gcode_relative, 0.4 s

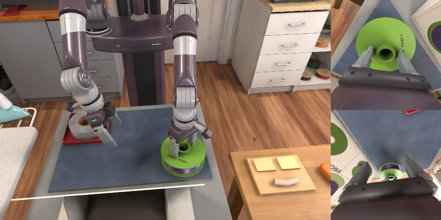R 581 -99 155, 4 31 -95, -100 9 -1, 94. L 603 132 77, 0 0 -100, 57 -82 0, 68. Base. Camera 1146 39 755, -74 5 -67, 8 100 -2

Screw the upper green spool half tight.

T2 G91 G1 X0.6 Y0.0 Z0.8 A0.0 B-0.4 C41.5 S68.3
